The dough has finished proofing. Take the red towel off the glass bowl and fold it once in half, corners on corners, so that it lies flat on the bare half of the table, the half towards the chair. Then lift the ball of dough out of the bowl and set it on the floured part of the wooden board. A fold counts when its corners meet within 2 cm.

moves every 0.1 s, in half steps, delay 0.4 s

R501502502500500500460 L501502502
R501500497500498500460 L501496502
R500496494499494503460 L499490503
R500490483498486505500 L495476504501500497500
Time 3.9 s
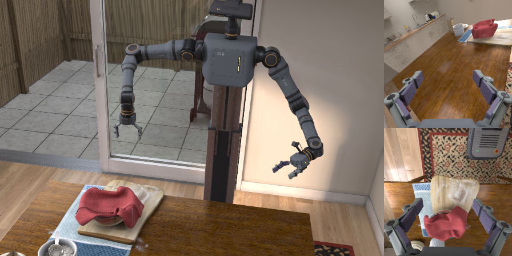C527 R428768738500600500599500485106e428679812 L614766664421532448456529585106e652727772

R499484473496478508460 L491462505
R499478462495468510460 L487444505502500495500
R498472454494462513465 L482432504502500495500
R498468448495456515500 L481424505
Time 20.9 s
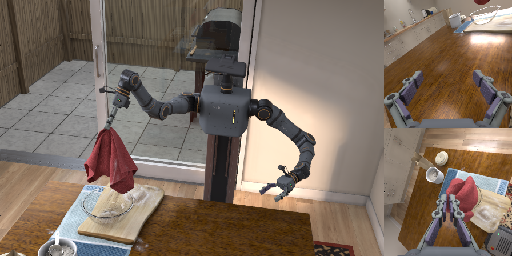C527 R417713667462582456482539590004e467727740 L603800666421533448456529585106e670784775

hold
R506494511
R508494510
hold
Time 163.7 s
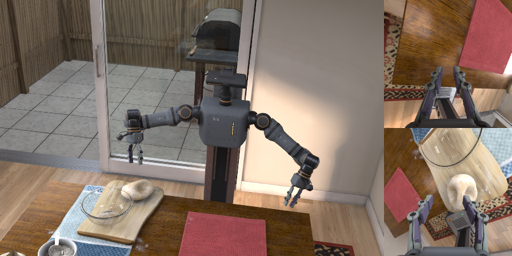C527 R440782707509592462434534567069e429778796 L632810670465591478409461484026e665797754

hold
hold
hold
R501504506
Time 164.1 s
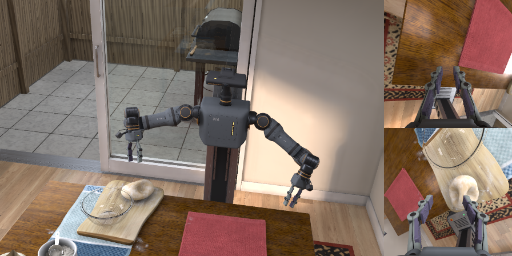C527 R440780707510591460434536566069e430778794 L632810670465591478409461484026e665797754

hold
hold
R499504506
hold
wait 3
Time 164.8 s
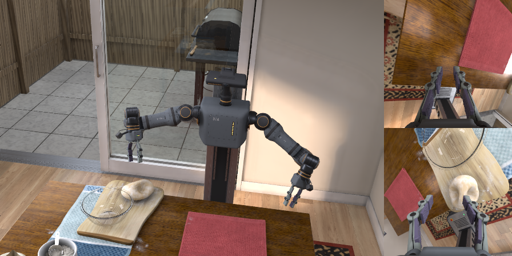C527 R440780707510591460434536566069e430778795 L632810670465591478409461484026e665797754

hold
hold
hold
hold
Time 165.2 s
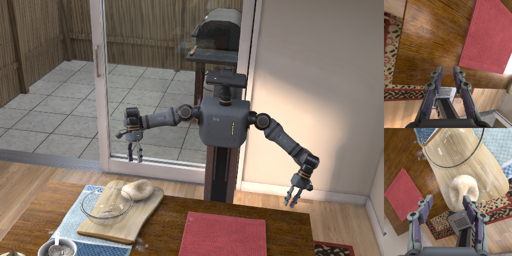C527 R440780707510591460434536566069e429777795 L632810670465591478409461484026e665797754

hold
hold
hold
hold
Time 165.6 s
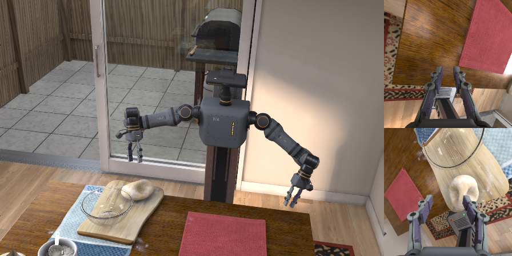C527 R440780707510591460434536566069e429777795 L632810670465591478409461484026e665797754

hold
hold
hold
hold
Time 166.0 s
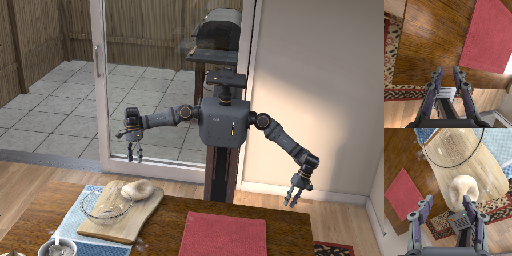C527 R440780707510591460434536566069e429777795 L632810670465591478409461484026e665797754

done
